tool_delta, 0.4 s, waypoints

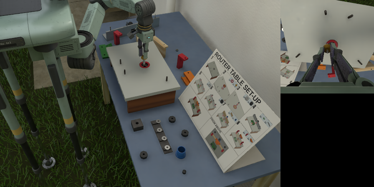R 24 818 1087, 0 100 0, -42 0 91, 17. Base. Camera 1030, 0 71 70, 100 -1 0

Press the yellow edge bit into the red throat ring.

R487521510500500500492 B500500500
